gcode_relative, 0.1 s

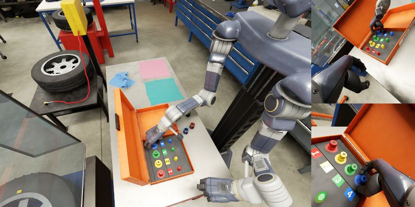R 539 75 48, 3 -3 -100, 97 26 2, 33, tips 15 23 124, 24 70 125, 7 71 125, -10 40 66, -21 39 60. L 376 358 144, 0 0 -100, -90 43 0, 33, tips 15 -23 125, 23 -71 126, 7 -71 125, -10 -40 66, -22 -39 60. Base. Camera 609 397 817, -16 -61 -77, -97 26 -1

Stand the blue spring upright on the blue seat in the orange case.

T1 G91 G1 X-1.0 Y0.0 Z12.4 A0.2 B0.1 C0.2 S33.0
T2 G91 G1 X0.0 Y0.0 Z0.0 A0.0 B0.0 C0.0 S32.9
